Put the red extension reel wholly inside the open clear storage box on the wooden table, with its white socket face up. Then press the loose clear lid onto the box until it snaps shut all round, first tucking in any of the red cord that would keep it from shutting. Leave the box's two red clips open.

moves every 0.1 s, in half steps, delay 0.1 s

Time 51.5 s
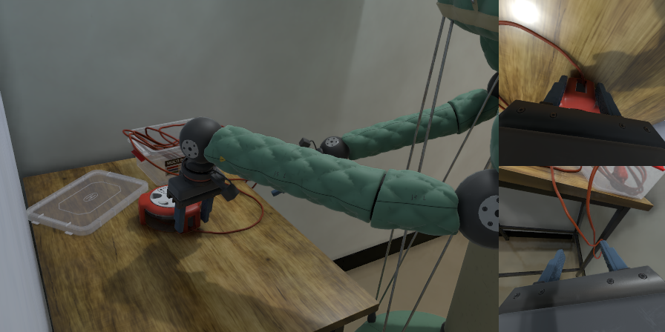C526 R521658543411542481462455581066e684582548 L477638456486598516423500436054e597584392

hold
hold
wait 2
R499498502
hold
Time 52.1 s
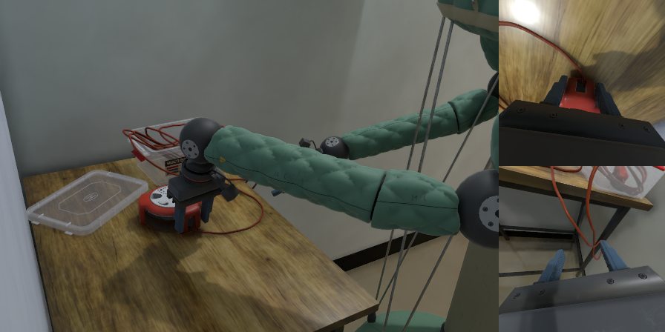C526 R521658543411542481462455581066e684582548 L477638456486598516423500436054e597584392

hold
hold
L502496501501500498500
hold
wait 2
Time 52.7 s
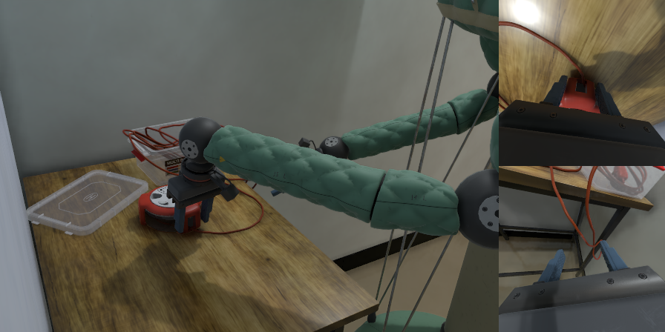C526 R521658543411542481461455581066e684582548 L477638456487598516423500436054e597584392

L502494501
hold
L502496501
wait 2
L502494501501500498500
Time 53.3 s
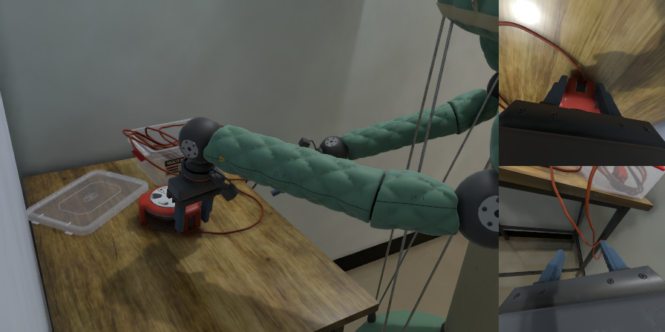C526 R521658543411542481461455581066e684582548 L477638456487598516423500436054e597584392

hold
hold
hold
R497502503500498500500 L502496501500500500520
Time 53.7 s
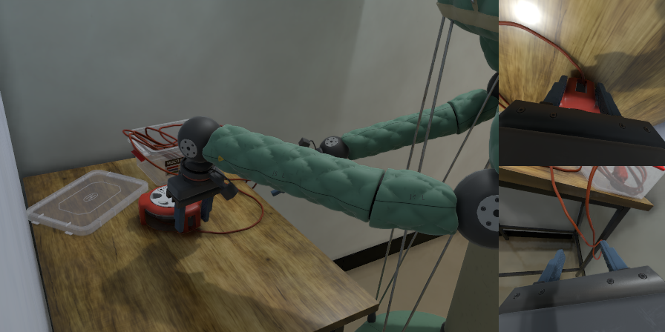C526 R521658543411542481461455581066e684582548 L477638456488598516423501436054e597584392

R491504508 L502498501499500502500
R482508511501496498500
R477510513501496498500
R474508515501496498500 L503490499499500502500
